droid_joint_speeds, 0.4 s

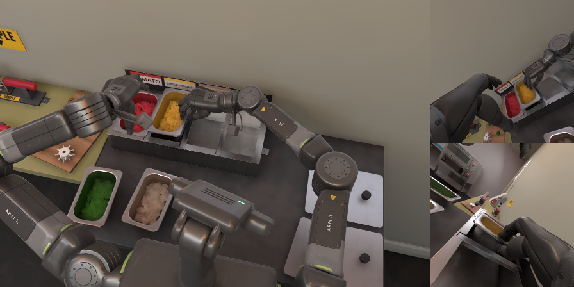R joints 101 7 -95 60 -27 39 112, 582 175 113, 2 52 -85, 2 85 52, 0, tips 15 40 124, 23 55 125, 6 54 125, -10 43 55, -22 42 51. L joints 133 65 -73 126 83 -94 59, 433 249 313, 26 0 -97, -97 0 -26, 96, tips 15 12 123, 21 -106 124, 4 -106 125, -13 -107 122, -28 -104 102. Torso joints 172. Base. Camera -110 -67 1077, 53 12 -84, 22 -97 1

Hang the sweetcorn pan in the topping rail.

[0.08, -0.07, -0.10, -0.07, -0.04, 0.06, 0.10, 0.99, -0.003, 0.000, 0.000, 0.000, 0.000, 0.000, 0.000, 0.000, 0.000, 0.000, 0.000, 0.000, 0.000, 0.000, 0.000, 0.00, 0.00, 0.00, 0.00, 0.00, 0.00, 0.00, 0.00, 0.000, 0.000, 0.000, 0.000, 0.000, 0.000, 0.000, 0.000, 0.000, 0.000, 0.000, 0.000, 0.000, 0.000, 0.000, 0.000, 0.000, 0.000, 0.000]
